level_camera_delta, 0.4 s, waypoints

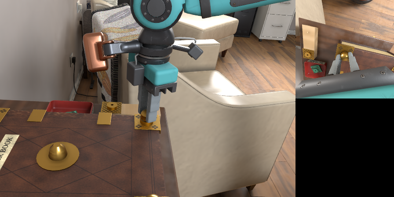R 26 326 479, 0 100 0, 49 0 -87, 24. Camera 1184, 4 52 85, 100 -8 0

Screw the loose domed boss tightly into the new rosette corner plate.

R500501500501614500476
